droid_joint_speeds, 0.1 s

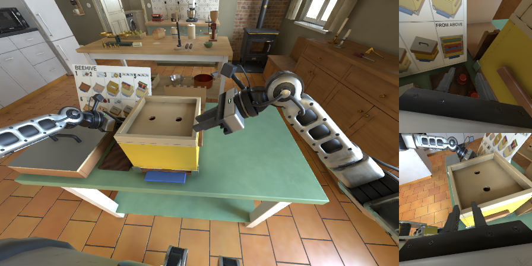R joints 52 24 -46 113 -100 72 -19, 398 57 263, 4 81 -59, 100 -3 2, 28. L joints 29 73 -44 85 -71 31 -42, 530 412 103, 68 -37 -63, -46 -89 2, 47. Torso joints 440. Base. Head 9 46. Camera 120 13 514, 69 11 -72, 15 -99 0

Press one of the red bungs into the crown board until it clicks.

[-0.35, 0.60, 0.40, 0.18, 0.24, -0.11, -0.21, 0.75, 0.26, -0.24, -0.47, 0.06, -1.67, -0.29, 1.87, 0.57, 0.002, 0.000, 0.000, 0.00, 0.00, 0.00]
